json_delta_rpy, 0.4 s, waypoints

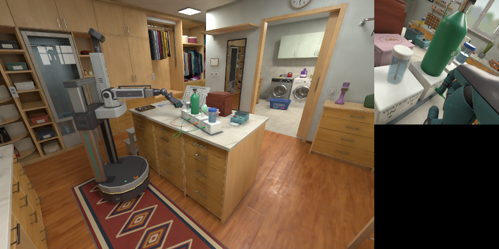R 737 -63 1015, 28 7 -96, 77 -61 18, 10, tips 18 27 104, 17 69 105, 7 36 87, -8 32 78, -18 32 70. Base. Camera 686 -1610 1475, 7 92 -39, 100 -9 -3

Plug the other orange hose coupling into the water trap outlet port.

{"arm": {"position": {"x": 12.3, "y": 157.7, "z": -20.5}, "rotation": {"roll": 6.8, "pitch": 3.3, "yaw": 16.7}, "grip": 0.12, "thumb": {"thumb_x": -0.4, "thumb_y": -0.8, "thumb_z": -0.3}, "index": {"index_x": -0.2, "index_y": -0.3, "index_z": -0.1}, "middle": {"middle_x": -0.9, "middle_y": -0.2, "middle_z": -0.3}, "ring": {"ring_x": 0.0, "ring_y": -0.1, "ring_z": -0.4}, "little": {"little_x": 0.2, "little_y": 0.2, "little_z": 0.5}}}
